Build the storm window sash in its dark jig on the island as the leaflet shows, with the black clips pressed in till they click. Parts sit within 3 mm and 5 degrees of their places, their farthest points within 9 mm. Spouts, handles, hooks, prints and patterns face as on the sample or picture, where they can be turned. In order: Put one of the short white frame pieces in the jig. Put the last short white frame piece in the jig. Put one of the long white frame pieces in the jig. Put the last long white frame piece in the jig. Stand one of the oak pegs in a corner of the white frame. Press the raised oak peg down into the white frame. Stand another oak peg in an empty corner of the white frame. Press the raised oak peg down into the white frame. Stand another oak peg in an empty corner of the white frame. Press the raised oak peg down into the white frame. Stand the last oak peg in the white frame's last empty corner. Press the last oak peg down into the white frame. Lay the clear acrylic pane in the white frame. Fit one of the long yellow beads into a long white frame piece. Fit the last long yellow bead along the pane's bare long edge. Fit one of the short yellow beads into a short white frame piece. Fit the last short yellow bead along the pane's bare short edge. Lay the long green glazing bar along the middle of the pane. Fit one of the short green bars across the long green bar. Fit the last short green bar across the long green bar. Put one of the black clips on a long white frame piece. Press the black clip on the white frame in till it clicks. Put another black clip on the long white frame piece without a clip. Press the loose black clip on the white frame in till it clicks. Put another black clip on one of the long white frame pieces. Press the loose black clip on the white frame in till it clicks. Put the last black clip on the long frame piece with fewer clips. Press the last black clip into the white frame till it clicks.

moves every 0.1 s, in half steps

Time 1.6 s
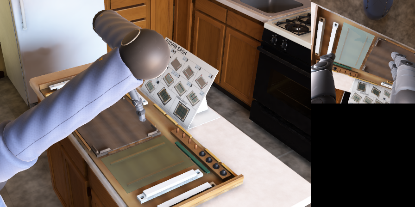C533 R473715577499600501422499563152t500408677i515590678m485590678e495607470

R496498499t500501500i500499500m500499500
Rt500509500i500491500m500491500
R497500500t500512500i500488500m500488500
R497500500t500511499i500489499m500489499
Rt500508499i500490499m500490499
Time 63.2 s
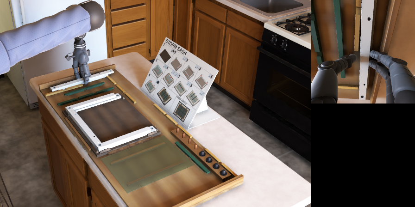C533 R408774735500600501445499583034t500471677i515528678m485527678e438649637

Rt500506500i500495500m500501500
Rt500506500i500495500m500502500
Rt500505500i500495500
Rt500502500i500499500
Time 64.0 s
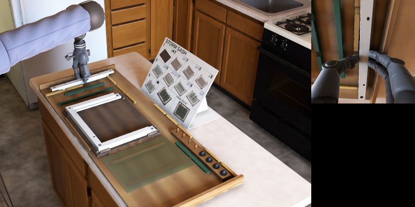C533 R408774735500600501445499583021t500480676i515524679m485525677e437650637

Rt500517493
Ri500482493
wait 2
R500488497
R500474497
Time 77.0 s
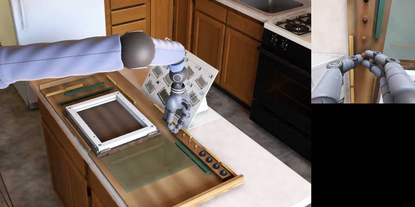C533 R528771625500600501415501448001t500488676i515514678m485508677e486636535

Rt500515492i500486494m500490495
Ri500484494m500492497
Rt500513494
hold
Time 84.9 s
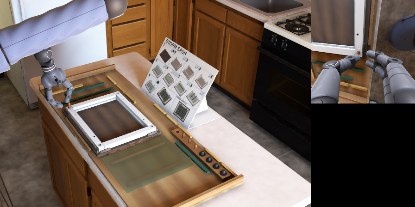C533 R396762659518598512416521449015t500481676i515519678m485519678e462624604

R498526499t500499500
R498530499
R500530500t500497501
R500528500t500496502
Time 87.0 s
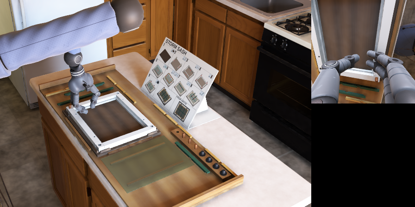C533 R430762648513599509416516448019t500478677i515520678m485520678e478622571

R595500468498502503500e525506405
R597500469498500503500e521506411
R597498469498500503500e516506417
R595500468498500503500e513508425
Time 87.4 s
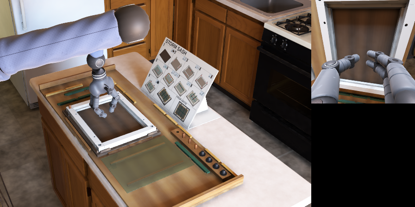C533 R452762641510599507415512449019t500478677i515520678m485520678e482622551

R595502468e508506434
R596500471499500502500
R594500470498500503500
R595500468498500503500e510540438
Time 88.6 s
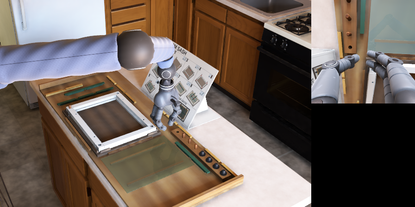C533 R519764619501600502414502448019t500478677i515520678m485520678e485630525

R575496478497500500500e505534506
R555500483e505534506
R535498489500500500500e502516507
R518496493e501506508
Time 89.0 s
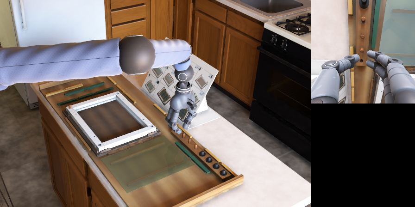C533 R533764615500600501414500448019t500478677i515520678m485520678e486634525

Re501508508
hold
hold
hold
hold
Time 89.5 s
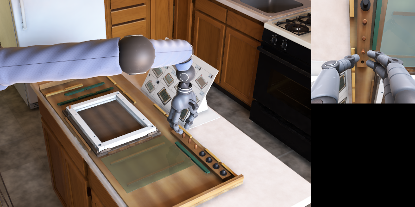C533 R534764615500600501414501448019t500478677i515520678m485520678e486634525

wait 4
R497494500
hold
hold
hold
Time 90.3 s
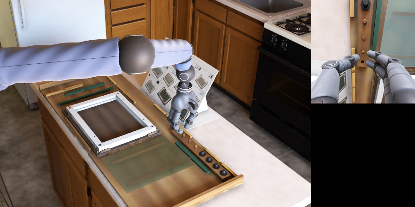C533 R534764615500600501414501448019t500478677i515520678m485520678e486634525

R496504502
R497510500
R497520500
R497526500
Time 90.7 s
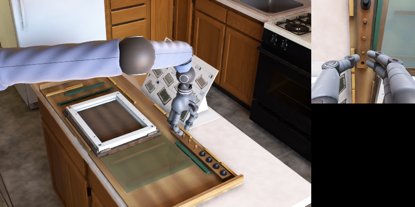C533 R534766615500600501414501448019t500478677i515520678m485520678e486636526

R496522499
R496512499
R497504500
R497498500
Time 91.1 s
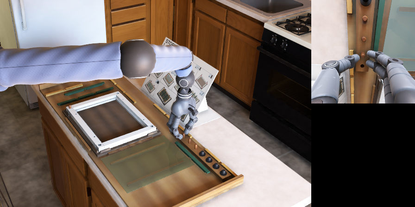C533 R534771615500600501414501448019t500478677i515520678m485520678e486638526

hold
Rt500504500i500496500m500496500
Rt500505500i500495500m500495500
Rt500505500i500495500m500495500
Rt500505500i500495500m500495500
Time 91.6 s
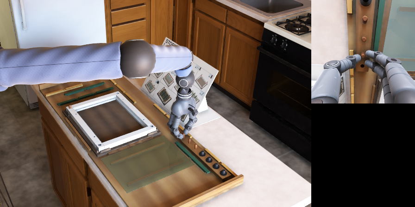C533 R534771615500600501414501448010t500483677i515516678m485516678e486638526

Rt500505500i500495500m500495500
Rt500505500i500495500m500495500
Rt500500499i500500499m500495500
Rt500502499i500498499m500499500
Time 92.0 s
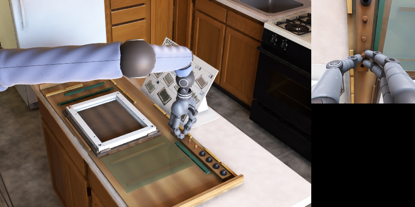C533 R534771615500600501414501448003t500486677i515514679m485510678e486638526

Rt500508497i500493497m500496498
Rt500514494i500488495m500492495
Rt500517492i500484493m500489494
Rt500515493m500492496
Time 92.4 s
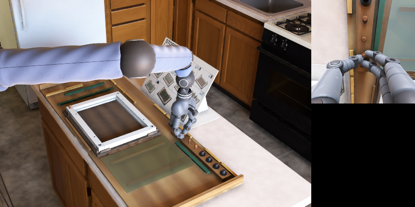C533 R534771615500600501414501448000t500489676i515514678m485504675e486638526

Ri500483493m500495498
Rt500513494
hold
R497494500
R497486500
R496474502
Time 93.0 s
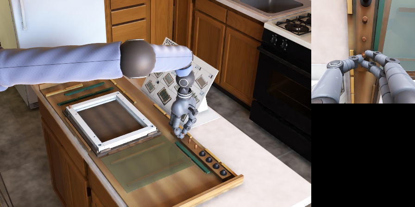C533 R534770615500600501414501448000t500490675i515514678m485502674e486638526

R492452504
R485436514
R464444536497500500500
R443464560496500502500e498480553
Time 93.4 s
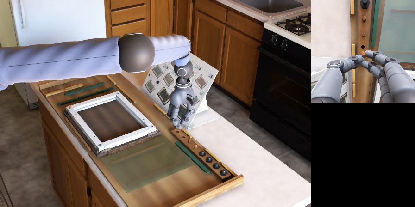C533 R532760617500600502414501448000t500490675i515514678m485502674e486632527

R431484574496500502500
R429492577496500502500
R426498577
R427498576499500502500
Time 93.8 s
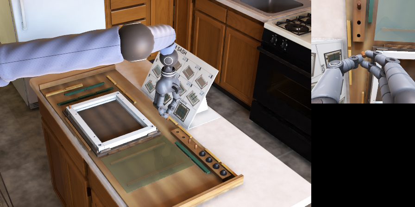C533 R515757636499600499415498448000t500490675i515514678m485502674e485631540

R427498576496500502500
R426498577e491506580
R425496579498500503500e489506576
R426496577e486506577
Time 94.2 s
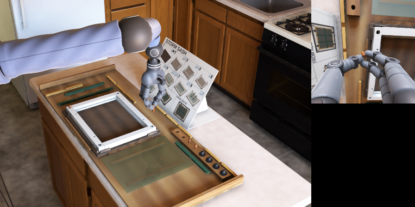C533 R499757653497600496415496448000t500490675i515514678m485502674e483631556

R427498576499500502500
R427498576497500500500
R429498577496500502500
R428498578e474506583
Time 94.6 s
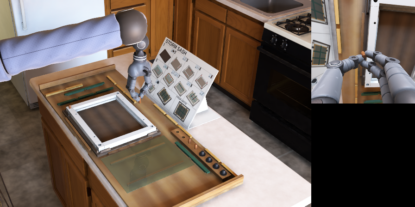C533 R483758670496600494415494448000t500490675i515514678m485502674e479633574

R426498577499500502500i500482492e465484588
R426496577499500502500e460486592
R426496577499500502500e461504588
R431498574499500502500
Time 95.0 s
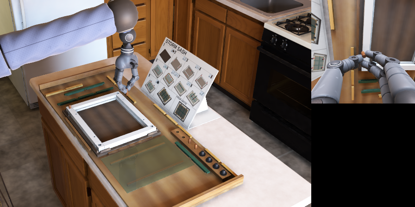C533 R469758685495600492415492448000t500490675i515514678m485502674e470630593

R438502564499500502500
R451510551499500502500
R470516530
R486516512
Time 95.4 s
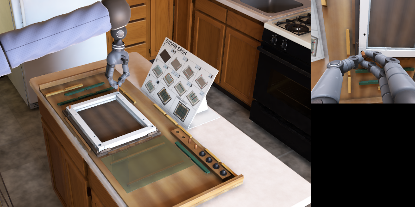C533 R456760698494599491415490449000t500490675i515514678m485502674e464634604

R496510502
Rt500512495
hold
hold
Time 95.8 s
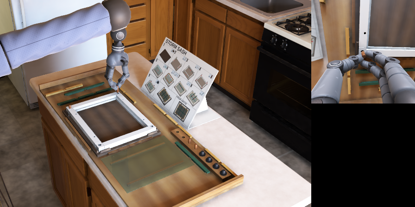C533 R456762698494599491415490449000t500490676i515514678m485502674e464635605

hold
hold
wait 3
R498498499
hold
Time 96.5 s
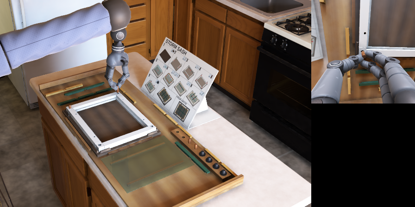C533 R456762698494599491415490449000t500490676i515514678m485502674e464635605

hold
hold
R497502500
R497508500
R497510500
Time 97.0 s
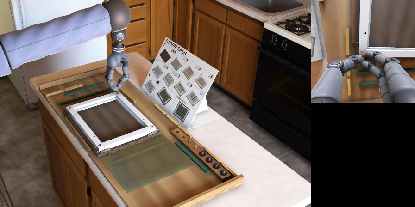C533 R456763698493599491415490449000t500490676i515514678m485502674e464636605

R497510500i500481492
R496508499501500498500
R496510499
hold
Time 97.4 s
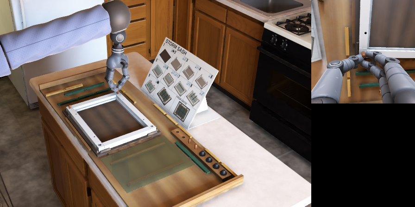C533 R456765698494599492415491449000t500490675i515514678m485502674e465637605

R497508500
hold
hold
Rt500509496i500485494m500497499
Rt500503499i500495499m500499500
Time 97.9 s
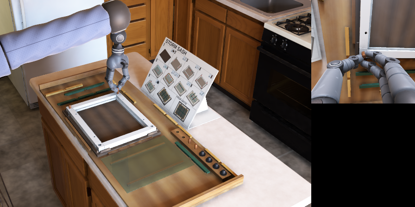C533 R456765698494599492415491449000t500490675i515514678m485502674e464637605

Rt500499500i500501500m500501500
Rt500498500i500502500m500502500
Rt500497500i500503500m500504500
Rt500496500i500503500m500505500
